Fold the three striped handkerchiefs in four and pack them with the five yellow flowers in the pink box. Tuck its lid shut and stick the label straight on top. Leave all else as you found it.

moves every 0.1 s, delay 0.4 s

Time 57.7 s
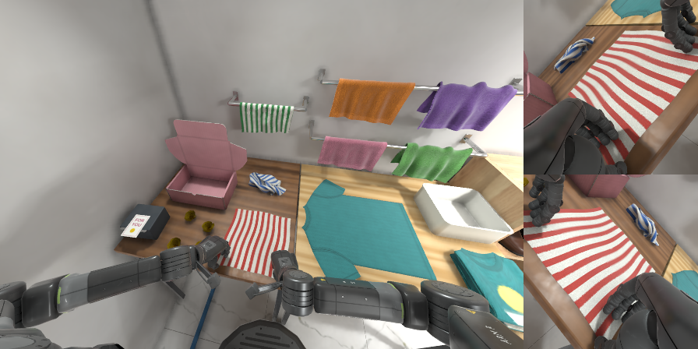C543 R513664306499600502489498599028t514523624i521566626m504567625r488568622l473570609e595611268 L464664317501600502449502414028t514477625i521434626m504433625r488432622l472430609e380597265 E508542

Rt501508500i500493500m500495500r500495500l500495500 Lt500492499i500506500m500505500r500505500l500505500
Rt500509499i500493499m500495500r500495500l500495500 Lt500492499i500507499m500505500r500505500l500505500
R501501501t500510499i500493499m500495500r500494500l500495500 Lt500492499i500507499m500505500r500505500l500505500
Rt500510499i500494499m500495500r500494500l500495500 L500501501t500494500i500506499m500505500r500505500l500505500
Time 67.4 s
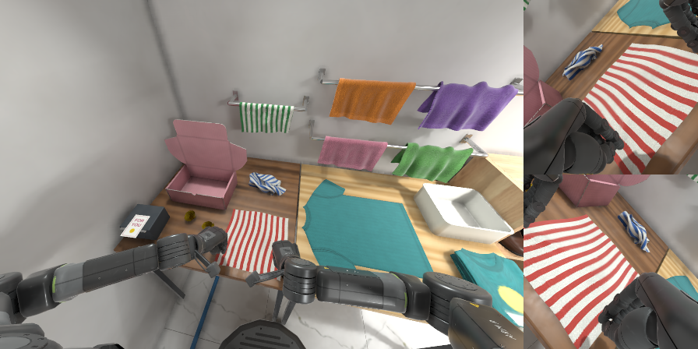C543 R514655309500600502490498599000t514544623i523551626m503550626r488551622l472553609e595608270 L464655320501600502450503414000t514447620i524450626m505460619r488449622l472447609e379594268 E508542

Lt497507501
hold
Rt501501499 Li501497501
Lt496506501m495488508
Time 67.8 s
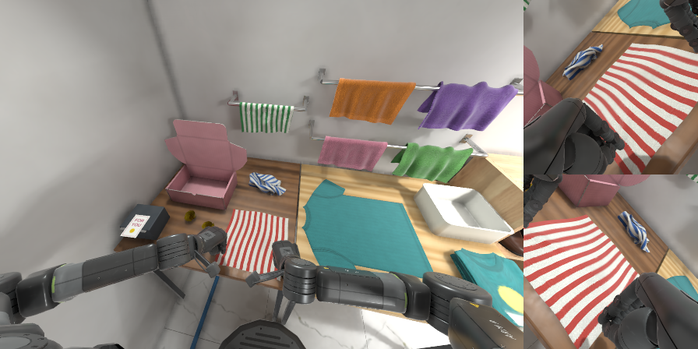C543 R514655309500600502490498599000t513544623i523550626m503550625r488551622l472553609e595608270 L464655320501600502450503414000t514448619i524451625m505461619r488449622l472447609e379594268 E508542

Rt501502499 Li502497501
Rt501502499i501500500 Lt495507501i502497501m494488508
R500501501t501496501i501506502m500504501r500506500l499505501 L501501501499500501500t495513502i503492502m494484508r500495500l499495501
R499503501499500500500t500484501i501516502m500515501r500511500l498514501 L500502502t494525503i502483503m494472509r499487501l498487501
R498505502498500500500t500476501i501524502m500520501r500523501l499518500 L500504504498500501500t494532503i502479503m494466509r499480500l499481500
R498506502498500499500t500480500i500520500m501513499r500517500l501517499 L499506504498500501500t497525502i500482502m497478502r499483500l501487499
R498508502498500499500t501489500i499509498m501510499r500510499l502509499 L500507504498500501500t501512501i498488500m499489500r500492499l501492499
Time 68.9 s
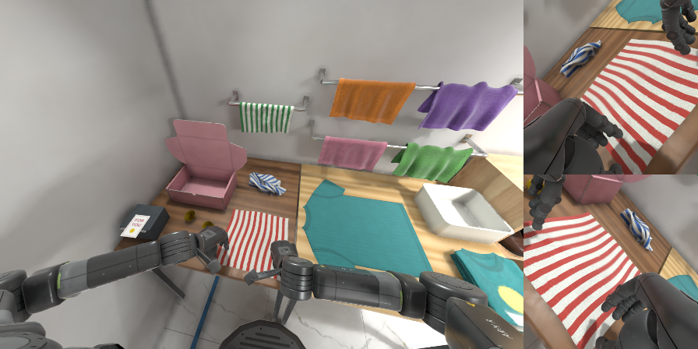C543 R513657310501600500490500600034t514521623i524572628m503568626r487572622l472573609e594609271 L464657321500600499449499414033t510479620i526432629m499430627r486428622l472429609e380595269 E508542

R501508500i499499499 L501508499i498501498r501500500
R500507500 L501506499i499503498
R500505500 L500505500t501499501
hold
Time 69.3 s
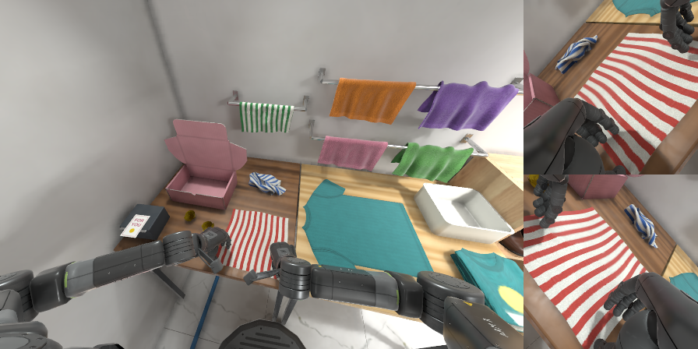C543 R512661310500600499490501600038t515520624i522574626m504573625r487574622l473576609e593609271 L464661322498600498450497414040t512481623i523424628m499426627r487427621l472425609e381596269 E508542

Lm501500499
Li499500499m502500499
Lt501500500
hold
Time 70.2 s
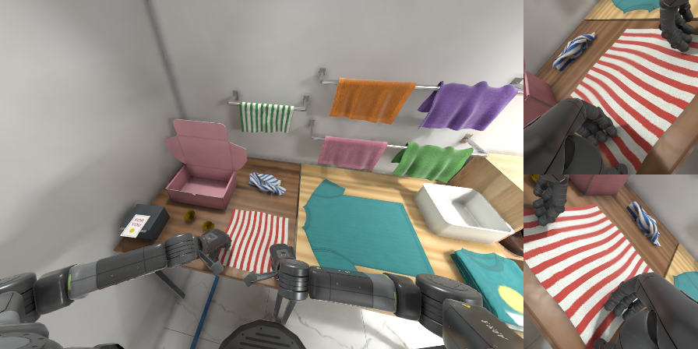C543 R512663310501600499490501600037t515520624i521573625m504573625r487574622l473576609e593610270 L464663322498600498450498414038t515480624i521427625m502426626r487426621l472425609e382598269 E508542

Lm502500500
R501503499
Rt501501500i500501500 Lt500499500r500502500l500501500
Lt501495499i500502500r500505500l500505500
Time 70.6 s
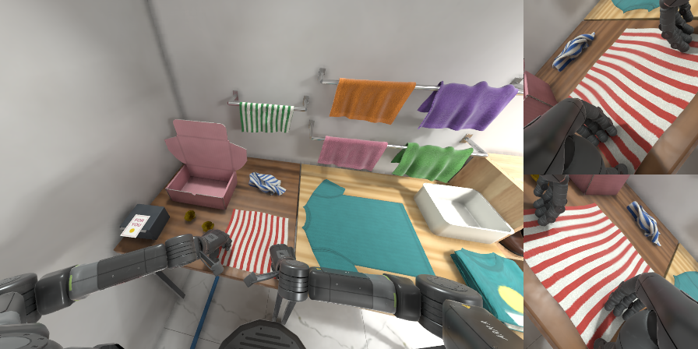C543 R512664310500600499490501600037t515520624i521572625m504573625r487574622l473576609e593610270 L464664322499600499450498414037t515480624i521427625m503427625r487427621l472425609e382598269 E508542

Ri500501501m501500501 Lt501490499i500504500m500502500
Lt501489499i500505500
Lt500494500m500502500r500502500l500502500
Lt499508501i500497500m499498500r500495500l500495500
R501503499
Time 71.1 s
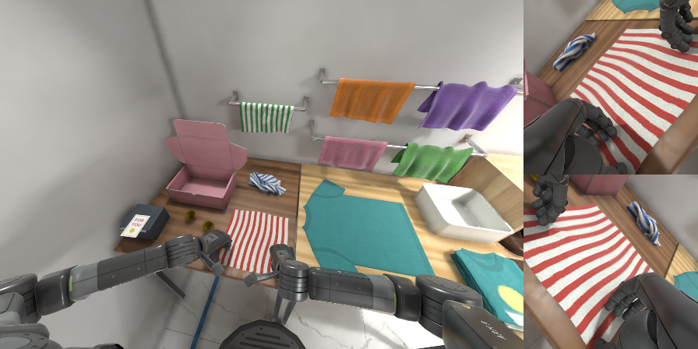C543 R512664310500600499490501600037t515520624i521573625m504573625r487574622l473576609e592610270 L464664322499600499450499414034t515477624i521428625m505427625r487430621l472428609e382598268 E508542

Ri501502500m500501500 Li501495501m500498501
Li501495501
Ri501502500m500501500 Li501495501
Li500495501
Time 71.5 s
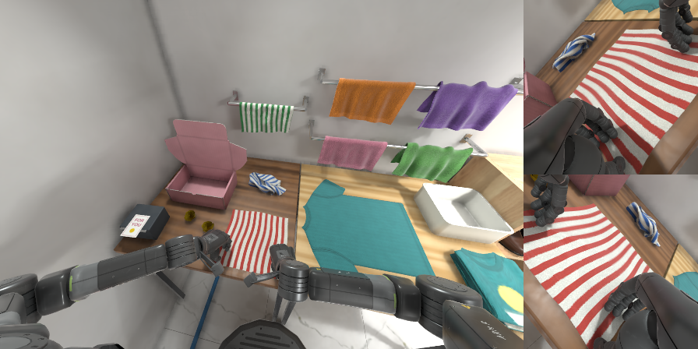C543 R512664310500600500490500600036t515521624i521572626m504572625r487574622l473576609e592610270 L464664322499600499450499414029t515474624i521430625m504428625r487429621l472427609e382598269 E508542

Li500495501m500498501
Rt500499500
Rm499501501 L500503500499500500500
R501503500500500500500
Ri500502501
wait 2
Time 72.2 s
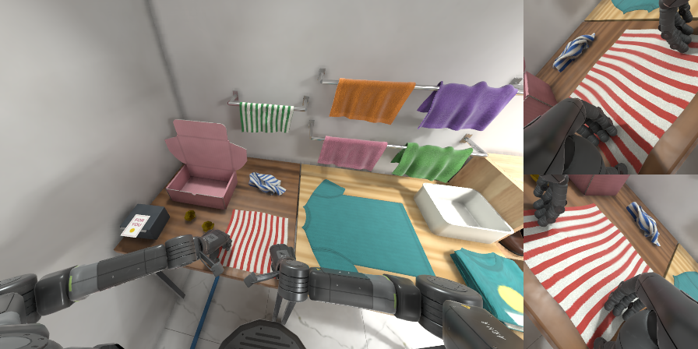C543 R512664310500600500490501600037t515521624i521573625m504573625r487574622l473576609e593610270 L464664322499600499449499414037t515479624i521427625m504427625r487426621l472425609e382598269 E508542

hold
Rt500500501i500501500 Lm499498500
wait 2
Rm501502500 Lm500498501
Ri499501499 Li500497501m500499501
R502503500500500500500
Rt500499500i500500499
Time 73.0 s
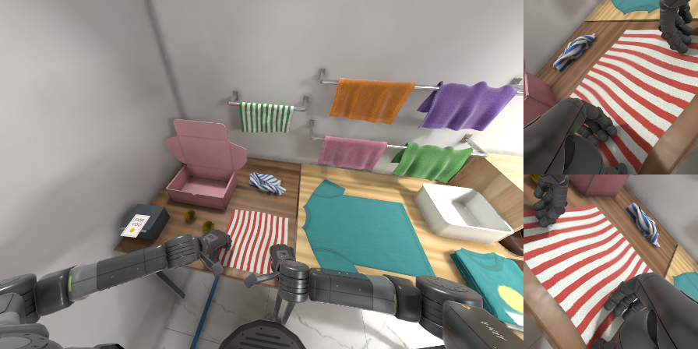C543 R512664310500600500490500600037t515521625i521574626m504573626r487574622l473576609e593610270 L464664322499600499449499414037t515479624i521427625m503426625r487426621l472425609e382598269 E508542

Ri500499500 L500503500i500497500
Rm499500500 Lm501499500
hold
R501504500m500499500 L500503500500500500500
R501504500499500500500t500499499m500499500 L500504500
Li500498500
Lm500500501
Rr500499500l500499500
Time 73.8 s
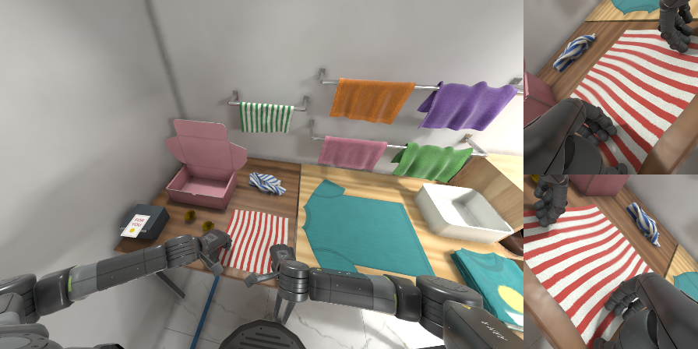C543 R512664310500600500490500600038t515521625i521573625m504574625r487574622l473576609e593610270 L464664322499600499449499414038t515479624i521426625m504426625r487426621l472425609e382598268 E508542

Rt501506500i500498500m500499500r500495500l500495500 Li500499501
Rt501513498i500495499m500498499
Rt502517497i500492499m500496499 L500504499
Rt501511498i500494499r500498500l500498500
Rt500502500i500497500m500498500r500497500l500497500 Li500499500
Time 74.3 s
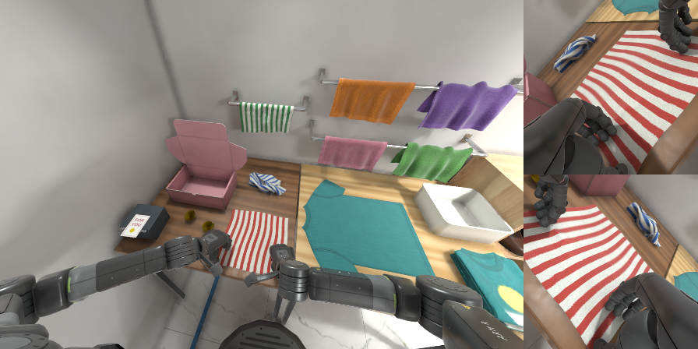C543 R512664311500600500490500600038t515520624i521573625m504573625r487573622l473576609e593610270 L464664322500600500449500414038t515479624i521426625m504427625r487426621l472425609e382598268 E508542

Rt499497502m500498501r500496500l500496500 Lm499498500
Rt499495502m500499501
Rt499496501i500500501r500498500l500497500
Ri500499501m500499501r500498500 Lt500499500i500502500m500501500r500501500l500503500
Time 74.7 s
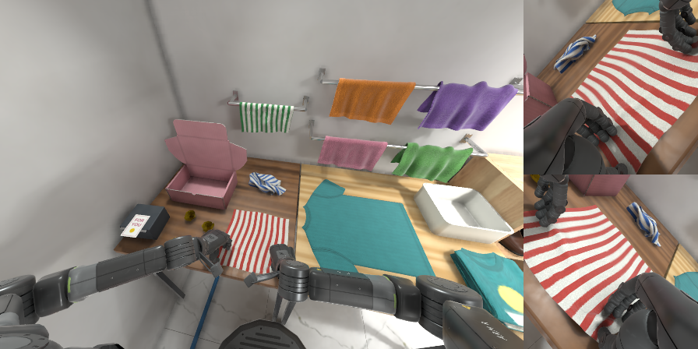C543 R512664311500600500490500600018t516535621i520567624m504570624r487568622l473571609e593610270 L464664322500600500449500414037t515479624i521426626m504428625r487426621l472425609e382598268 E508542

R502503499t500502499i500497500m500498500l500498500 Lt500496500i500505500m500505500r500505500l500506500
R502504499t500505499i500496500m500497500
Rt500506499i500496499r500499500l500499500 Lt500496500i500506500m500505500r500505500l500506500
R501504498499500499500m500498500r500499500l500499500 Lt500496500i500506500m500505500r500505500l500505500
Rt500503500i500497500m500498500r500498500l500498500 L499505498i500506500m500505500r500505500l501505500
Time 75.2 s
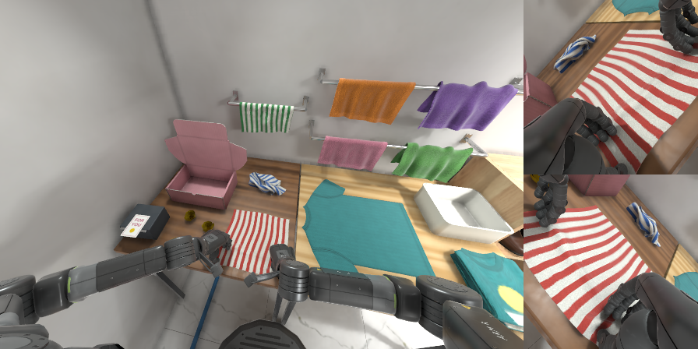C543 R512664311500600500490500600021t515530623i520567625m504568625r487564622l473566609e593610270 L464664322500600500449500414038t515479624i521426626m503427625r487426621l472425609e382598268 E508542

R501504498r500498500 Lt500496500i500507500m500505500r500505500l501505500
Rt500502500i500497500m500499500r500498500l500498500 L499505498t500496500i500507499m500505500r500505500l500504500
Rt500502500i500497500m500498500r500498500l500498500 Lt500496500i500507499m500505500r500505500l500504500
Ri500496499r500498500l500498500 Lt500496500i500507500m500505500r500505500l500504500
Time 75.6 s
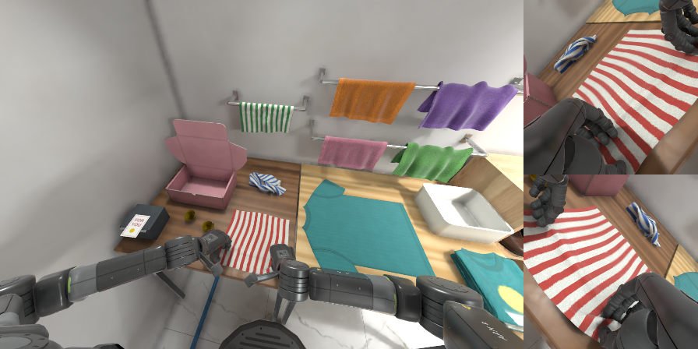C543 R512664311500600500490500600013t515536622i520563624m504565624r488563622l473564609e593610270 L464664322500600500449500414028t515475624i521430626m504433625r487433621l472433609e382598268 E508542

R502505498t500502499m500498500r500498500l500498500 L499504499t501496500m500505500r500505500l500504500
Ri500497499m500498500r500498500 Lt501495500i500505500m500505500r500505500l500504500
R502504498t500502500l500499500 Lt500495500i500507499m500505500r500505500l500504500
Rt500501500i500498500 Lt500495500i500507499m500505500r500505500l500504500
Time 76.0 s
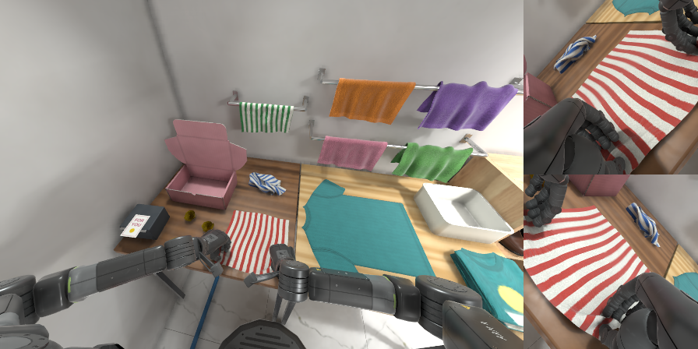C543 R512664311500600500490500600009t516538622i520562625m504563624r488560622l473562609e592611270 L464664322500600500449500414017t514471624i521437625m504439625r487439621l472439609e382598268 E508542

Lt500495500i500506500m500505500r500505500l500504500
R502505498t500501500i500498500r500499500l500499500 Lt500495500i500506500m500505500r500505500l500504500
Ri500498500m500499500 Lt500495500i500506499m500505500r500505500l500505500
R502504498i500498500l500499500 Lt500494500i500507498r500503500
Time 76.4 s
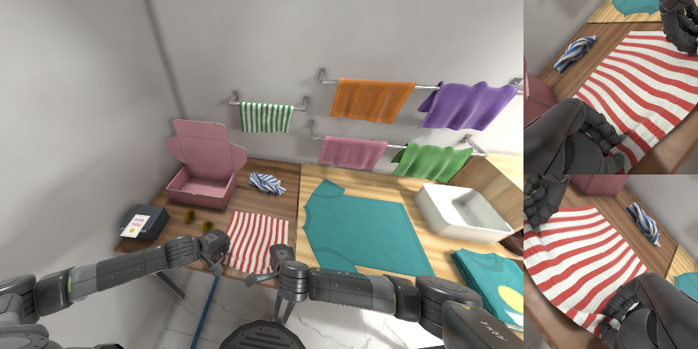C543 R512665311500600500490500599004t516540622i521560624m504560624r488558622l473560609e592611270 L464664322500600500449500414007t515466624i521442626m504446625r487446622l472444609e382598268 E508542

Rt500501500i500498500r500499500l500499500 Li500504499m501501500
R502505498 Lt500492497i499506498m501503498
Rt500501500i500498500r500499500l500499500 Lt501487495i499508497m501505498
Ri500498500m500499501 Lt501486495i499509497
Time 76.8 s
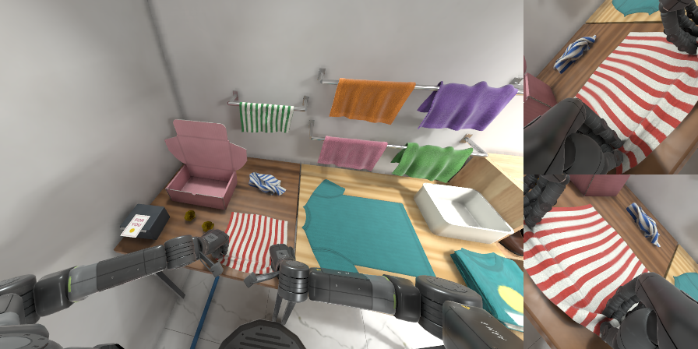C543 R512665311500600500490500599002t516541622i521559624m504559624r488557622l473559609e592611270 L464664322500600500449500414000t515462625i521448626m503451626r487452622l472449609e382598268 E508542

Rt500501500i500498500r500499500l500499500 Li499509497
R502504498i500498500l500499500
Rt500502500i500497500m500499500r500499500l500499500
Rt500502499r500499500l500499500
